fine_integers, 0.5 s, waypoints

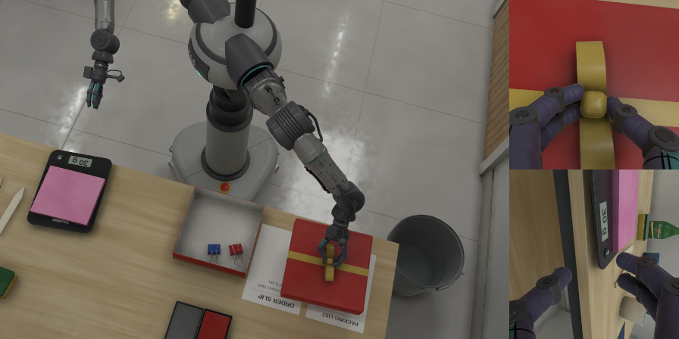R 400 -61 79, 56 69 -47, 30 36 88, 29, tips 0 -20 96, 8 19 97, -8 20 96. L 83 623 107, 45 50 -74, 74 -67 0, 11, tips 0 11 96, 8 -12 97, -8 -12 97. Camera 545 832 1394, -29 -35 -89, -86 50 9
40031,-6061,7896,8164,22925,13787,2851,0,-2028,9623,760,1931,9689,-760,1976,9641,8324,62335,10728,-24506,-10895,-9519,1149,0,1097,9634,760,-1171,9672,-760,-1193,9660

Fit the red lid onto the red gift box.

40035,-6057,7901,8165,22923,13790,2847,0,-2068,9613,760,1904,9683,-760,1984,9636,19860,48478,11609,-24707,-10672,-9710,0,0,-86,9134,760,-215,9306,-760,-333,9365
